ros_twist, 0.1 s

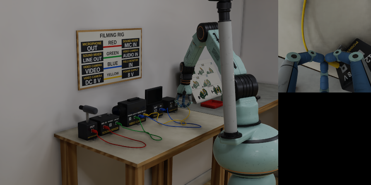R 480 -269 37, 8 0 -100, 99 6 8, 4, tips 0 -9 132, 9 5 133, -10 5 133. Base. Camera -743 1527 603, 65 -73 -21, -75 -66 0

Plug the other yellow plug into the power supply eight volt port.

twist: {linear: {x: 0.021, y: 0.000, z: -0.003}, angular: {x: 0.00, y: 0.00, z: 0.00}}
gripper: {position: 0.002}
thumb: {thumb_x: 0.000, thumb_y: 0.000, thumb_z: 0.000}
index: {index_x: 0.000, index_y: 0.000, index_z: 0.000}
middle: {middle_x: 0.000, middle_y: 0.000, middle_z: 0.000}
cmd_vel: {linear: {x: 0.000, y: 0.000}, angular: {z: 0.00}}
